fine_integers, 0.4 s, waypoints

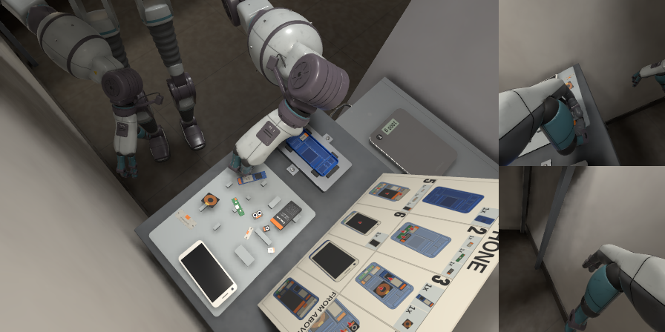R 337 -121 572, 0 1 -100, 82 -57 0, 119, tips 21 -14 152, 30 130 154, 6 130 155. L 588 162 844, -8 -4 -100, -42 91 0, 0, tips 24 -44 133, 27 -71 135, 9 -54 92. Base. Camera 832 25 1482, -33 19 -93, 38 92 5
33694,-12137,57238,-27763,-14568,-74,11900,2135,-1365,15189,2993,12964,15359,576,13029,15450,58820,16186,84426,6575,-29777,372,0,2401,-4398,13283,2703,-7116,13512,864,-5442,9176,0,0,0

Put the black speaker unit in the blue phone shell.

33717,-12108,57320,-27765,-14570,-77,11900,2124,-1353,15192,2996,12954,15362,572,13023,15453,58815,16287,84630,6578,-29772,353,12,2501,-5099,12985,2805,-6408,13217,867,-5393,8470,4,-6,1
